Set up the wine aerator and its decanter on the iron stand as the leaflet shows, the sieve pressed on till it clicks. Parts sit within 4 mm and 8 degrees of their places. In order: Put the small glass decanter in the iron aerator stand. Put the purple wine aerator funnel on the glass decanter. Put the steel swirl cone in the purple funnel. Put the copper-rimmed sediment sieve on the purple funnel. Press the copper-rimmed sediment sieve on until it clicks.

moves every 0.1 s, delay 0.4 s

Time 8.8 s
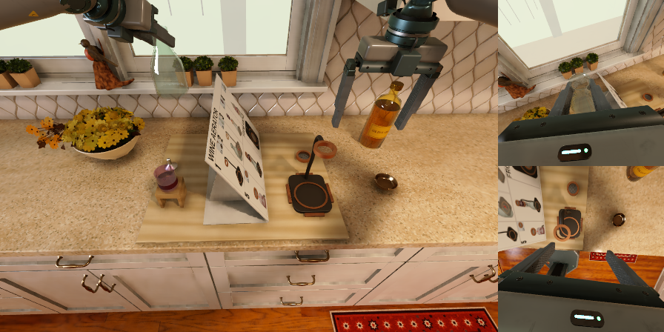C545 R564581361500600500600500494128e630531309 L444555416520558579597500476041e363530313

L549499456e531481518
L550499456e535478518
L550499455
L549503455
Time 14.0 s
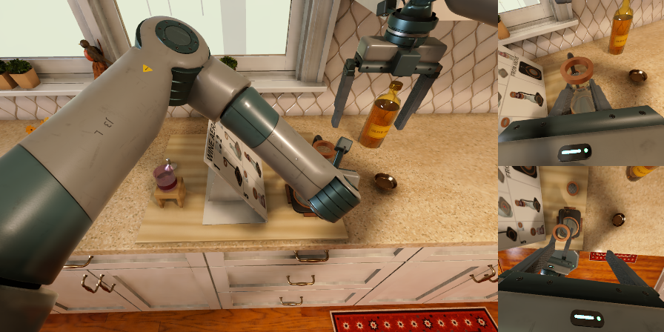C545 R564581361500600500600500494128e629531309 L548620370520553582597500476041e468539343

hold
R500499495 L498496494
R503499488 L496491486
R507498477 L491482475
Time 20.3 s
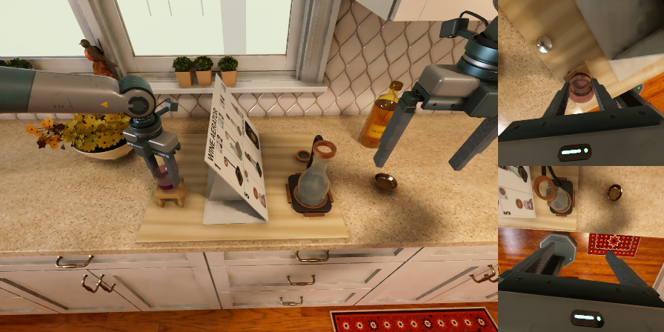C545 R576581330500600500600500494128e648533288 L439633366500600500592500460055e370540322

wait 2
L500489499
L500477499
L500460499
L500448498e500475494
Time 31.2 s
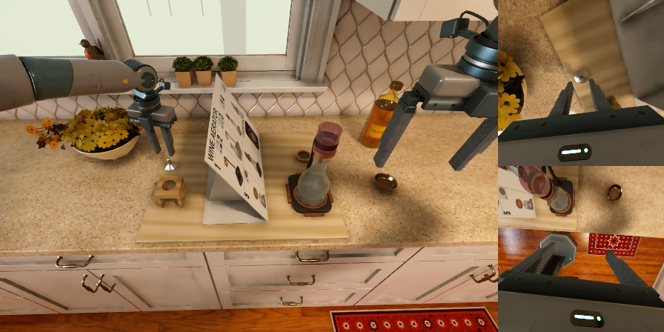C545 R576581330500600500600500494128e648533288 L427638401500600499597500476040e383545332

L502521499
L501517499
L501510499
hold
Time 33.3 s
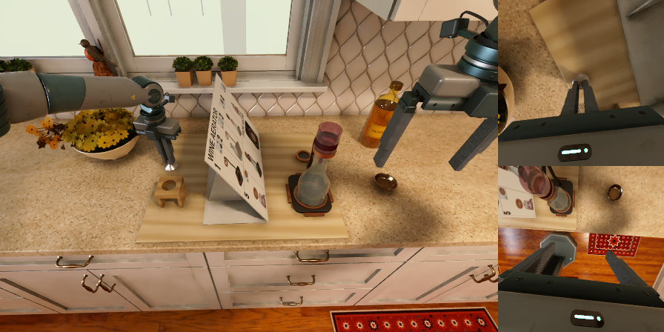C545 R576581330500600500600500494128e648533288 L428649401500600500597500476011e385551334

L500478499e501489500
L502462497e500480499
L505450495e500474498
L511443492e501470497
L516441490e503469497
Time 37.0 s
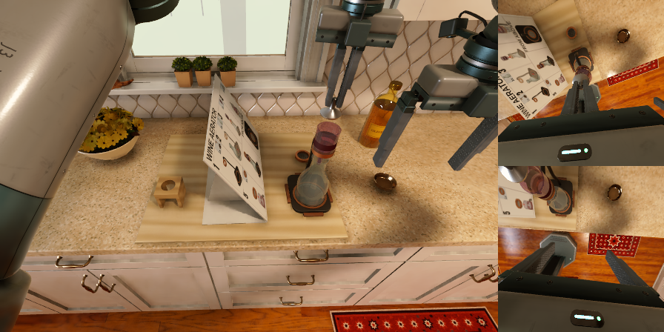C545 R576581330500600500600500494128e646533289 L545571367499600500597500476011e466506332

L499500498
hold
hold
hold
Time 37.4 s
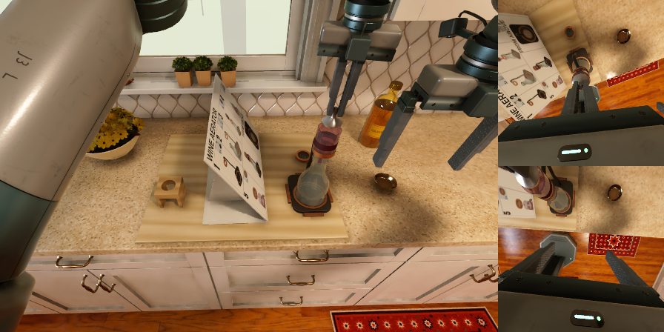C545 R576581330500600500600500494128e647533288 L547577367500600500597500476011e468509333

hold
L497499499
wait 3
L498505498
L498512497
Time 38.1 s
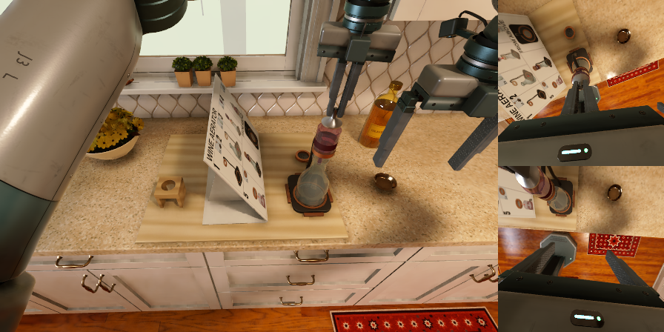C545 R576581330500600500600500494128e647533289 L547577367500600500597500476011e468509333

L498520497
L498523498
L498526498
L498525498
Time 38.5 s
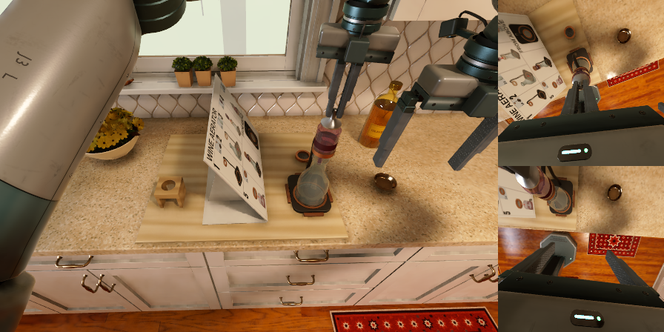C545 R576581330500600500600500494128e647533289 L546579367500600500597500476011e467509333

L498521498
L499516499
L499511499e505507502
L499508499e504505501
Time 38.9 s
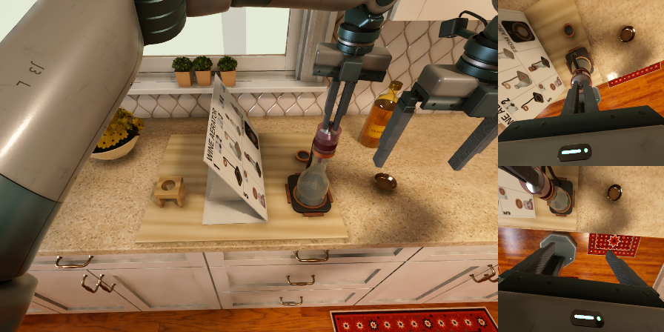C545 R576581330500600500600500494128e647533289 L546588366500600500597500476011e467513335

Le503503500
L498501498
hold
hold
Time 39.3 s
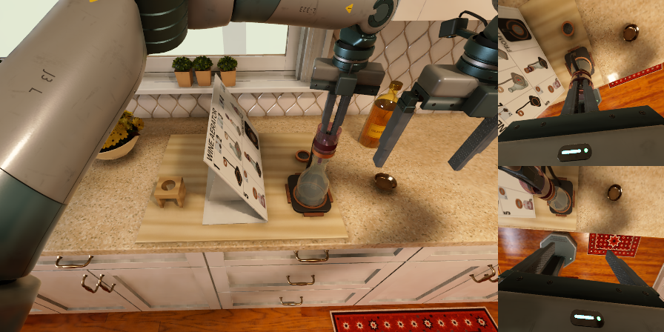C545 R576581330500600500600500494128e647533288 L546594367500600500597500476011e466516337

hold
L499499499500500500510
L499499499500500500504
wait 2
R499502503500501500460 L498494498
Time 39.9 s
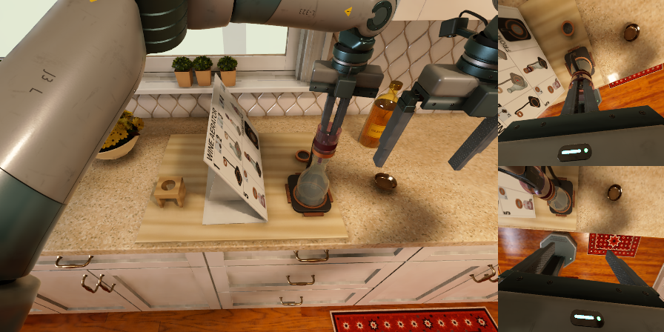C545 R576581330500600500600500494128e647533288 L546594366500600500597500476011e466516337

R499507512500503500460 L498484498
R499515524500505500460 L498469499
R499522537500508500490 L496456499
R499528545500510500500e487511522 L484456499
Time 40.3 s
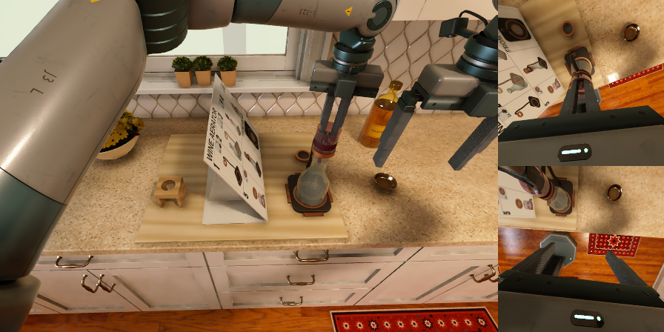C545 R576581330500600500600500494128e647533289 L546594367500600500597500476015e466516337

R499531551500511500500 L465467499
R498532553501511499500 L446483498e451484503
R497533553501511499500 L437493498e442488504
R495533553501511499500 L434497497e441491502
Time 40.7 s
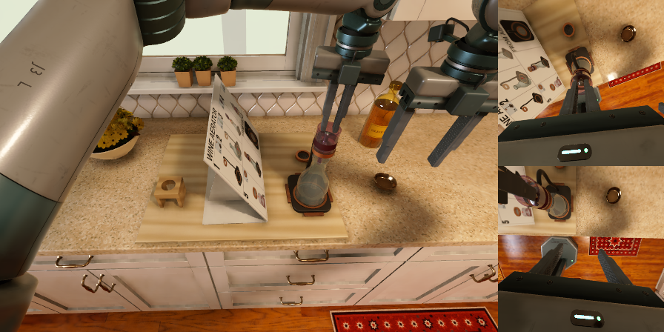C545 R576585338499600499599501488087e645536292 L546585366500600500597500476015e466512335

R493533552502511500500 L435499497e442495500
R489533551502512500500 L436499497
R485534550502512500500 L437499497
R479533549501512499500 L437499497
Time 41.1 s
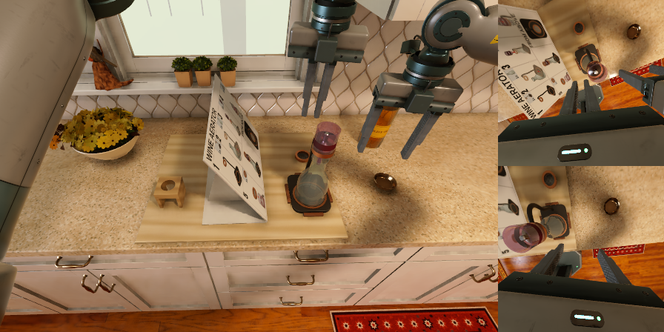C545 R576596354499600498597500476085e638540302 L533577366500600500597500476015e450505335

R474533547501511499500 L438500497e448502492
R469533545501511499500 L447500497
R467532544502511500500 L460499498
R466533543502511500500 L475499498
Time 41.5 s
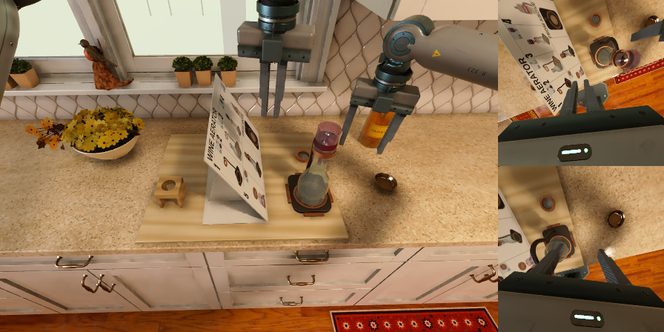C545 R573610376499600499592500461085e629546312 L508577366500600500597500476015e428503334

R467532542502512500500
R468534539502512500500 L496499499
R471537534501511500500
R478535526501509500500
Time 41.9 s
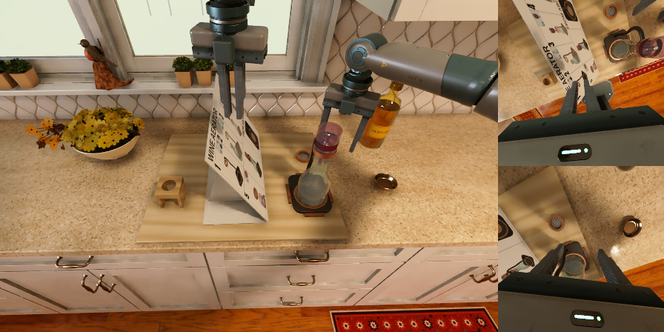C545 R564622393500600498586499448085e614552324 L489577365501600500597499476015e411504331

R487530514502507499500 L500499498
R495520505502505499500
R499510500
hold
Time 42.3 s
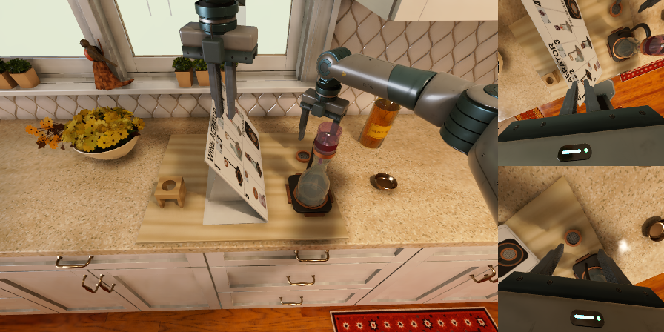C545 R552635407499600498577499436085e595560334 L486577365500600500597500476015e408504330

hold
hold
hold
hold
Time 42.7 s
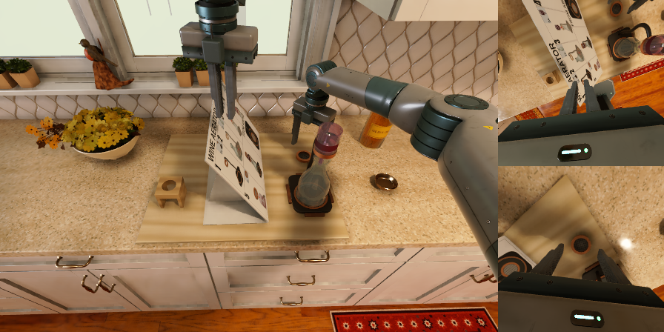C545 R549644411500600499572499431085e588565336 L486577365500600500597500476015e408504330

hold
L502499498
hold
hold
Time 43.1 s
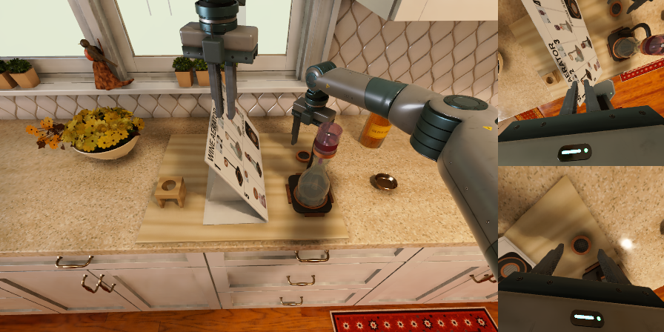C545 R549644411500600499572500431085e588565336 L486577365500600500597500476015e408504330

hold
hold
R500505499
R501511499
R501518499
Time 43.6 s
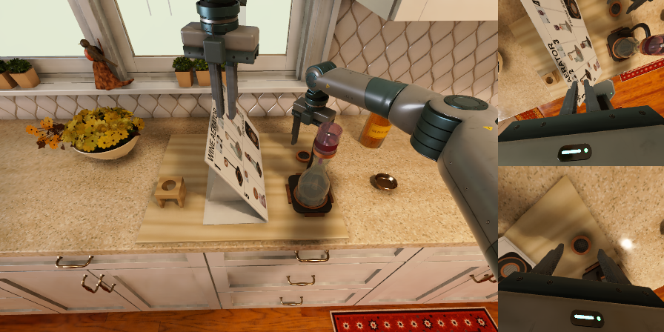C545 R549644411500600499572500431085e588565336 L486577365500600500597500476015e409504330

R501520499
R500518499
R500514499
R500508498
hold
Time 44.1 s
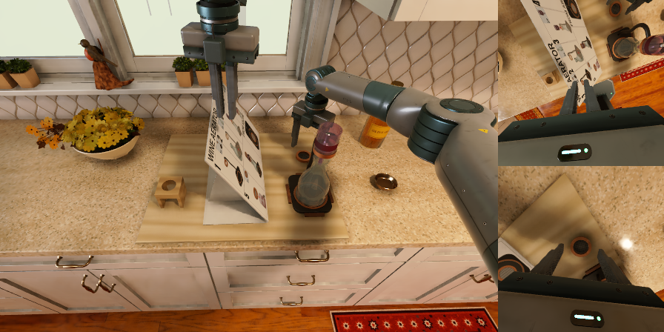C545 R549648411500600499572499431085e587567336 L486577365500600500597500476015e409504330

hold
R500499499500500500460
R500499499500500500460
R499499498500500500460
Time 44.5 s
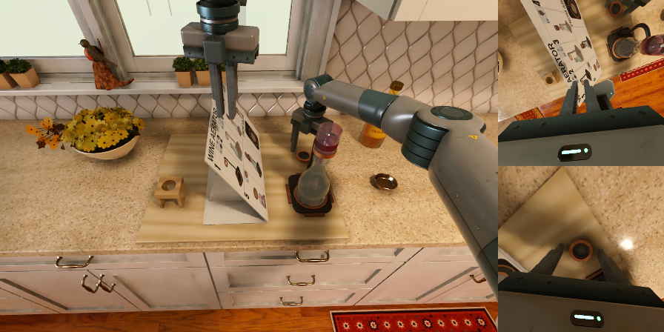C545 R550653412500600499572499431085e586570336 L486577365500600500597500476015e409504330

R500498498500500500460
R500498498500500500490
R500498498500500500490
R500498498501500500490
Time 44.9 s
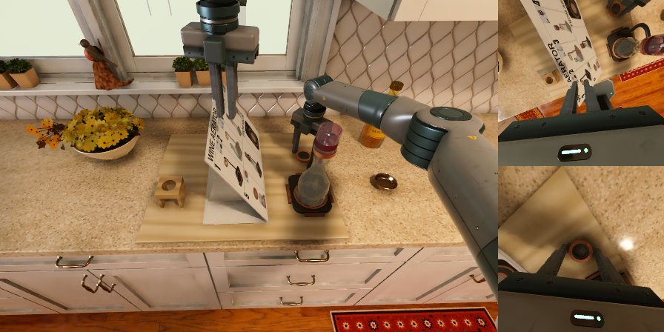C545 R550654412500600499573499431057e585570336 L486577365500600500597500476015e409504330

hold
hold
R500499499
hold
hold
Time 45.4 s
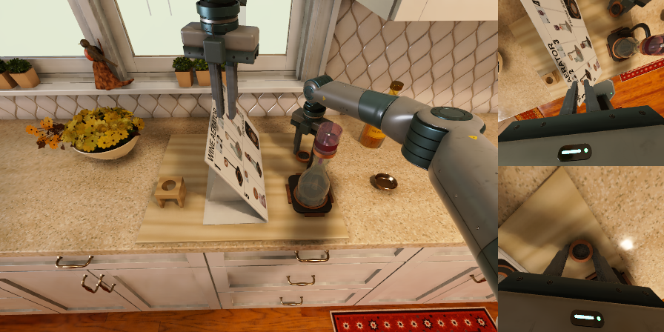C545 R549654411500600499573499431057e586570336 L486577365500600500597500476015e409504330

hold
R500488498
R500476498
R502459495
R505448490
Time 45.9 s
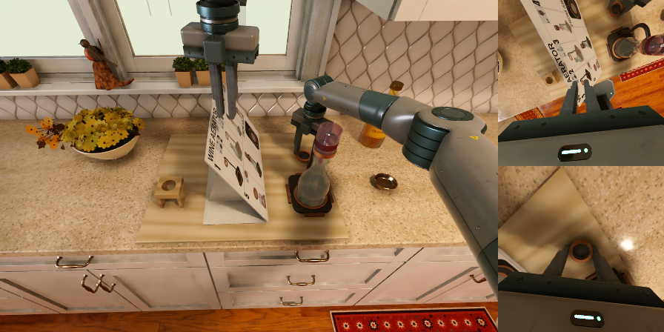C545 R550654412500600500572500431057e586570335 L486577365500600500597500476015e409504330

R509441484501500499500
R512440478502500498500
R515440474502500497500e530465489
R515441473502500497500e528464487
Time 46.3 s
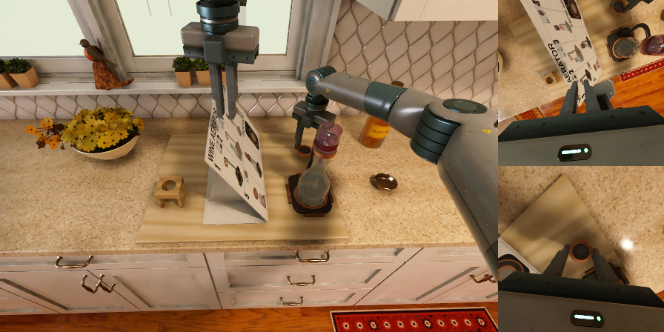C545 R550644411500600500573500431057e588566335 L486577365500600500597500476015e409504330

R515441473502500497500
R515442472502500497500
R514440472502500498500
R512441470502500497500
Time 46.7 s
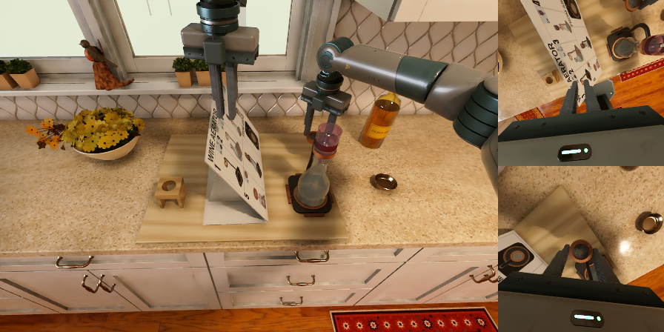C545 R554626405502600503573500431057e600554332 L486578365500600500597500476015e408504330

R505444466502500497500
R496448462502500497500
R485455458502500497500
R476461455502500497500
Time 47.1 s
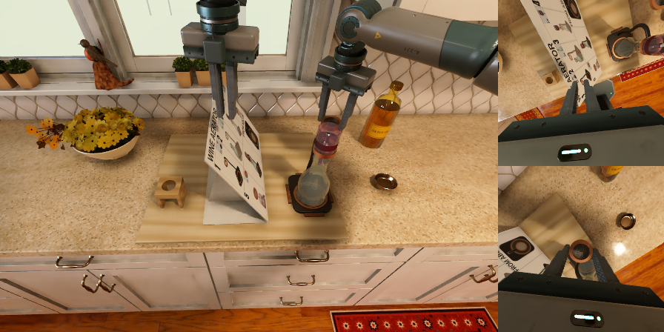C545 R560602394506600507573501431057e611541326 L486577365500600500597500476015e409504330

R471469456502500497500e493476497
R470476459501500497500
R476490468501501498500
R484503478
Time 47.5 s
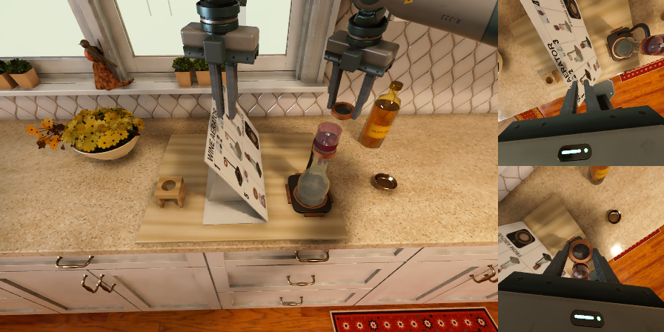C545 R557584381510599511573501431057e616531320 L486577365500600500597500476015e408504330

R492513489501500499500
R497515495
R499511498
hold
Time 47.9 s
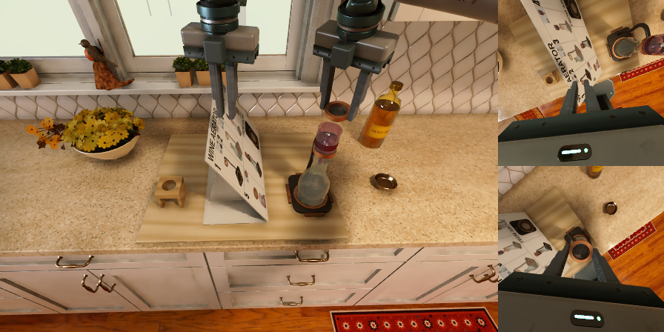C545 R548577368513598514572500431057e614523319 L486577365500600500597500476015e409504331

hold
hold
hold
hold
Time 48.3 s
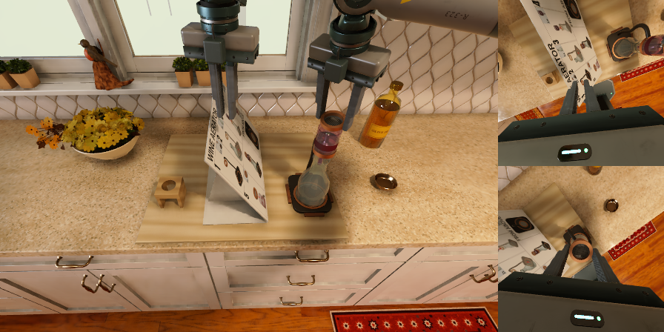C545 R547582366514598515573500431057e614525320 L486577365500600500597500476015e409504330

hold
R499502499
R499505499
R498506499
R499505499
R499503498
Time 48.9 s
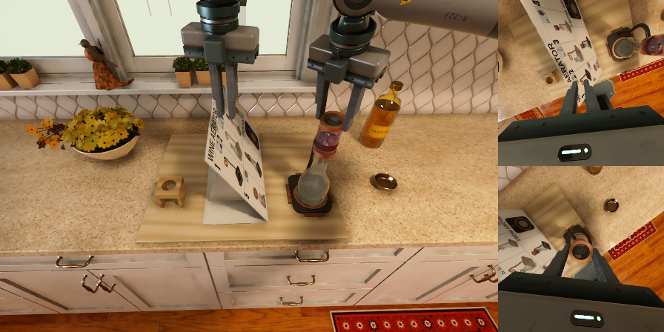C545 R547582366514598515573500431057e614525320 L486577365500600500597500476015e409504330

R499502498
R499501498498500502500
R499501499495500505500
R500501499493500507500
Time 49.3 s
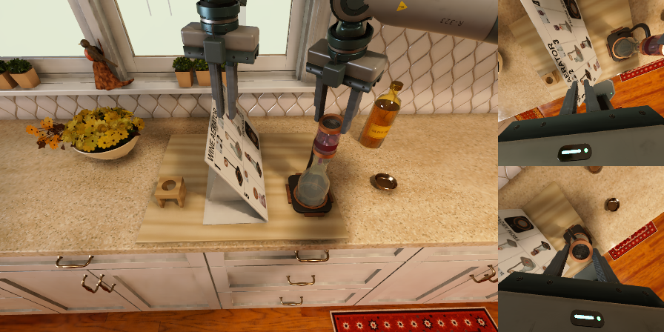C545 R547584366514598515573500431057e614526320 L486577365500600500597500476015e409504330

R501502499492500508500
R501502499492500508500
R500502499492500507500
R500501499495500505500
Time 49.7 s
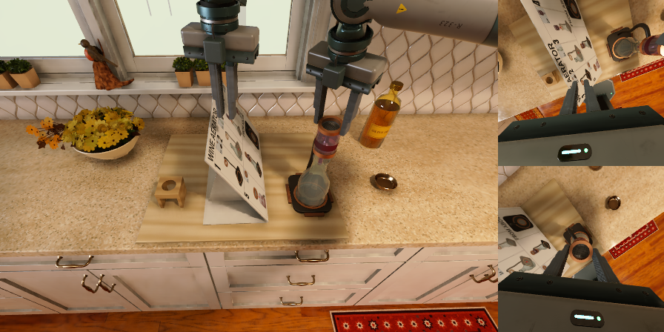C545 R547585366512599512573500431057e614527320 L486577365500600500597500476015e409504330

hold
R499500499
R499500499500500500500
hold
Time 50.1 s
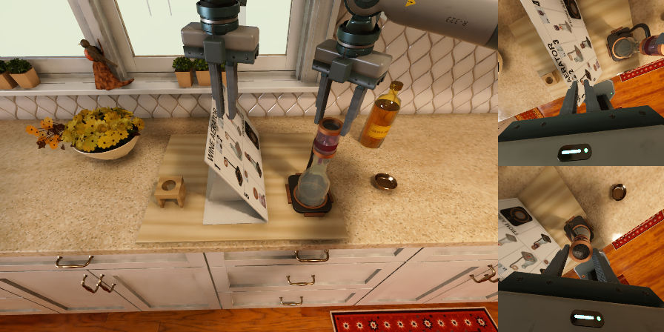C545 R547586366502600502573500431057e617531320 L486577365500600500597500476015e408504330

hold
R499500499500500500519
hold
hold
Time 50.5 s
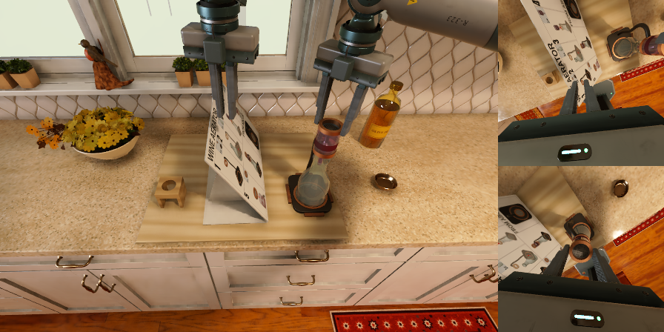C545 R547586366500600500573500431057e617532320 L486577365500600500597500476015e409504330

hold
R500497498
R500492498
R500487499
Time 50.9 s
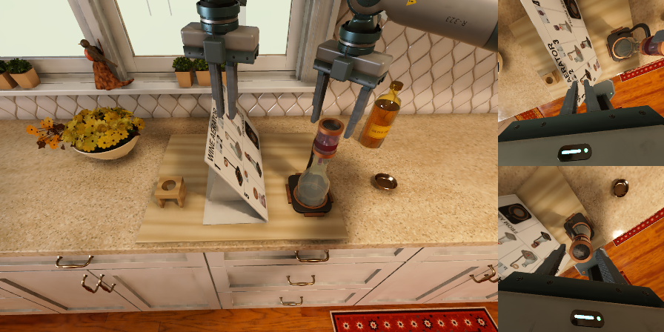C545 R547587366500600499573500431076e617532320 L486577365500600500597500476015e409504330

R499489499
hold
hold
hold
R500498499500500500464
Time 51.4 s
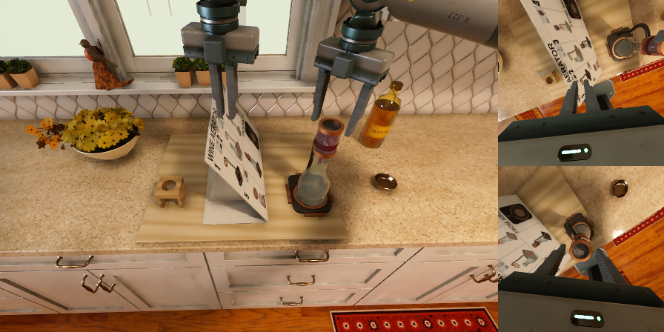C545 R547585366500600500573500431076e617531320 L486577365500600500597500476015e409504330

hold
hold
hold
R499501498
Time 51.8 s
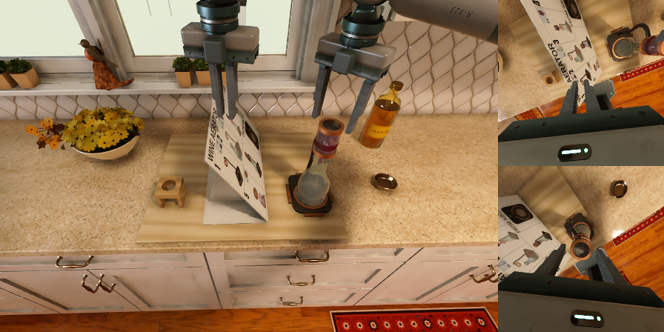C545 R547583366500600499573500431076e616530320 L486577365500600500597500476015e409504330

R499504498
R500507499
R500509499
R500510499
R500513499
